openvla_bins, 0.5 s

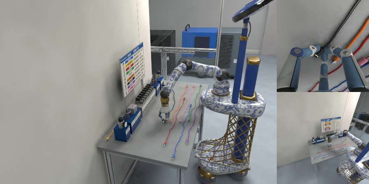R 231 241 1918, 7 89 45, 93 10 -36, 8, tips 0 -16 146, 8 7 144, -4 7 142. Base. Camera 1928, -7 -89 -45

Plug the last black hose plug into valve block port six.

117 87 115 130 157 143 12 128 128 128 128 128 128 128 128 128 128 128 128
